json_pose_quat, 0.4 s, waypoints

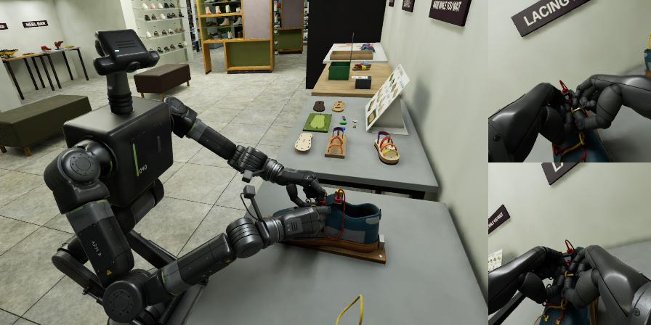R 615 -25 122, 22 91 -36, 94 -9 34, 5, tips 17 33 106, 18 62 108, 7 43 74, -10 40 66, -21 39 59. L 620 -17 119, 57 -26 -78, -81 -3 -58, 0, tips 17 -38 105, 19 -52 108, 7 -45 63, -10 -42 56, -22 -42 51. Base. Camera 668 -661 607, -31 82 -47, 94 32 -6
{"right": {"position": [0.615, -0.025, 0.122], "rotation": [0.261, -0.543, -0.620, -0.502], "gripper": 0.005, "thumb": [0.017, 0.033, 0.106], "index": [0.018, 0.062, 0.108], "middle": [0.007, 0.043, 0.074], "ring": [-0.010, 0.040, 0.066], "little": [-0.021, 0.039, 0.059]}, "left": {"position": [0.620, -0.017, 0.119], "rotation": [0.127, -0.648, 0.686, -0.306], "gripper": 0.000, "thumb": [0.017, -0.038, 0.105], "index": [0.019, -0.052, 0.108], "middle": [0.007, -0.045, 0.063], "ring": [-0.010, -0.042, 0.056], "little": [-0.022, -0.042, 0.051]}, "base": [0.000, 0.000, 0.000]}

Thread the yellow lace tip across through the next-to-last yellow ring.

{"right": {"position": [0.616, -0.025, 0.122], "gripper": 0.000, "thumb": [0.017, 0.037, 0.106], "index": [0.018, 0.057, 0.108], "little": [-0.022, 0.040, 0.059]}, "left": {"position": [0.620, -0.016, 0.119], "thumb": [0.018, -0.044, 0.103], "index": [0.020, -0.047, 0.104], "ring": [-0.011, -0.042, 0.056]}}
